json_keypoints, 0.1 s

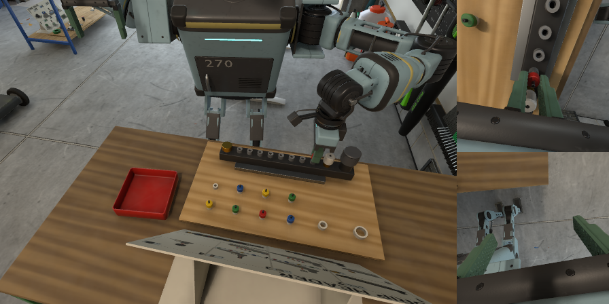R 253 -350 324, 0 0 -100, 0 -100 0, 110. L 450 244 89, 0 0 -100, -99 14 0, 16. Base. Camera 942 42 629, -67 -5 -74, -7 100 -1
{"right": {"points": [252.8, -350.5, 444.1, 252.9, -285.5, 324.2, 252.9, -415.5, 324.1]}, "left": {"points": [450.2, 243.6, 209.1, 432.3, 246.1, 89.1, 468.2, 241.0, 89.2]}, "base": [0.0, 0.0, 0.000]}

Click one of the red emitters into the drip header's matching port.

{"right": {"points": [252.8, -350.4, 444.1, 252.9, -285.3, 324.2, 252.8, -415.3, 324.1]}, "left": {"points": [449.4, 244.0, 204.0, 440.2, 244.9, 83.9, 460.0, 242.1, 84.0]}, "base": [-0.1, 0.1, 0.000]}
